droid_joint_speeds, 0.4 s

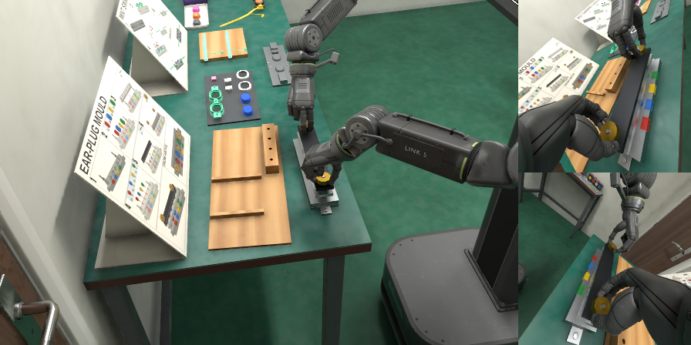R joints 45 38 -70 85 81 -48 -44, 489 -103 79, 0 -2 -100, 23 97 -2, 24, tips 13 21 104, 20 56 106, 5 59 105, -8 34 50, -18 33 45. L joints 30 36 -57 97 34 -51 16, 495 100 76, 0 0 -100, -81 59 0, 24, tips 14 -20 105, 20 -58 105, 5 -55 105, -8 -34 50, -18 -33 45. Torso joints 853. Base. Camera 679 887 812, -5 -75 -66, -99 12 -7

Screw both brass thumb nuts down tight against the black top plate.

[-0.40, -0.02, 0.28, 0.44, -1.62, -0.13, 2.17, 0.89, 0.000, 0.000, 0.000, 0.000, 0.000, 0.000, 0.000, 0.000, 0.000, 0.000, 0.002, -0.005, -0.001, 0.002, -0.005, 0.41, -0.01, -0.30, -0.46, 1.48, -0.01, -2.00, 0.89, 0.000, 0.000, 0.000, 0.000, 0.000, 0.000, 0.000, 0.000, 0.000, 0.000, 0.000, 0.000, -0.001, -0.003, -0.001, 0.000, 0.000, 0.000, 0.000]
